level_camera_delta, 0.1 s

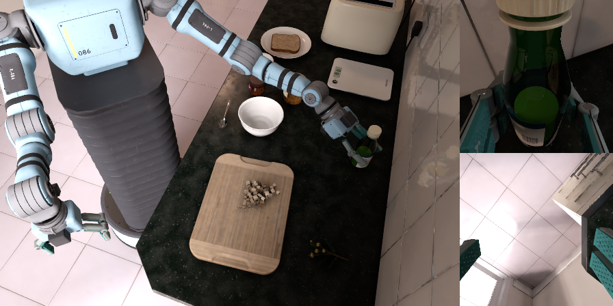R -351 795 321, 2 100 4, 94 -4 35, 115. L 397 846 606, 65 46 -60, -69 4 -72, 52. Camera 915, 0 81 59, 100 0 0

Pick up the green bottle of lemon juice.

R520489510507517495494 L474484480507513494490
